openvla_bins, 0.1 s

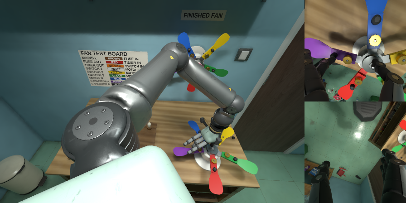R 540 322 132, 0 74 67, -44 -60 66, 126, tips 0 -75 145, 23 74 147, 0 74 147, -23 74 147. L 274 237 712, -10 74 66, 97 -9 24, 93, tips 0 53 145, 23 -103 129, 0 -58 144, -23 -102 130. Base. Head 64 42. Camera 787, 0 -74 -67

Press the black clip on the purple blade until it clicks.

128 128 128 128 128 128 255 128 128 128 128 128 128 128 128 128 128 128 128 128 129 129 128 128 128 156 128 128 128 128 128 128 128 130 129 128 128 128 128 128 128 128 128
